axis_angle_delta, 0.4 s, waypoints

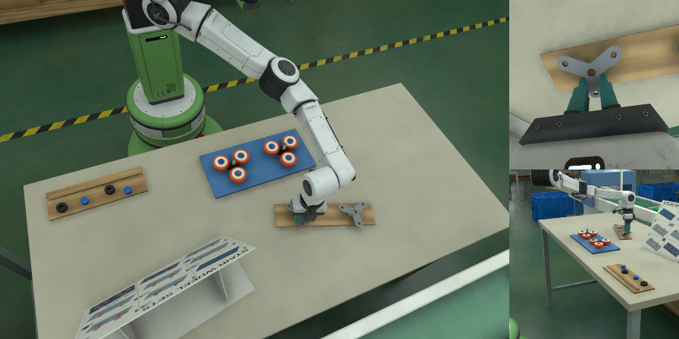R 913 215 33, 0 0 -100, 34 94 0, 24. Base. Camera 1234 -175 1041, -45 27 -85, 39 92 8

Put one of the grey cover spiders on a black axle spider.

position: -0.1 0.1 1.0; rotation: -0.12 -0.62 0.78 0.6; gripper: 0.0
base: 0.0 0.0 0.0
